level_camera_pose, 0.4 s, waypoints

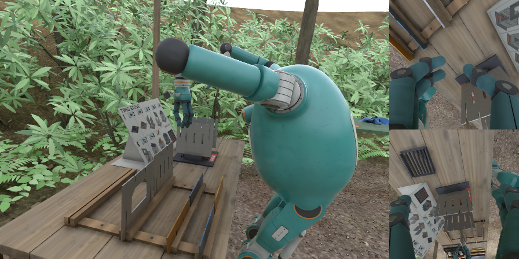R 158 105 1403, -8 98 -19, 91 0 -41, 126, tips 0 -75 146, 12 74 147, -12 74 147. L -37 219 915, 5 100 -6, -57 8 82, 25, tips 0 22 145, 12 -21 146, -12 -20 146. Base. Camera 448, 2 25 97, 100 -6 0
R540526601492598481591500459126t500500500i500500500m500500500 L491555479505600494443508582025t500500500i500500500m500500500 B500500500

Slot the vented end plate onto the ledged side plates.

R540526601492598482591500459126 L482557456508600496412508547025m500499500
